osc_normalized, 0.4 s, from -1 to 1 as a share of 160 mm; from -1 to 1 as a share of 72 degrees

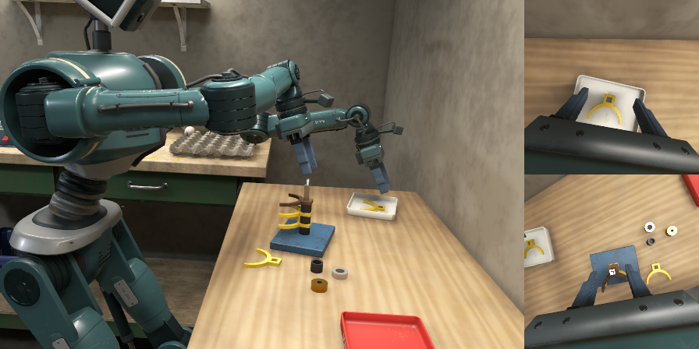R 476 76 182, 34 -4 -94, -13 -99 0, 48. L 673 354 79, 42 -6 -90, -13 -99 0, 80. Base. Camera 539 -948 441, -16 95 -27, 98 17 4

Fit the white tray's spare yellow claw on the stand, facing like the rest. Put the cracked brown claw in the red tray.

[-0.002, 0.007, -0.033, 0.000, 0.000, 0.000, 0.13, -0.003, 0.000, -0.028, 0.000, 0.000, 0.000, -0.45, 0.000, 0.000, 0.000]
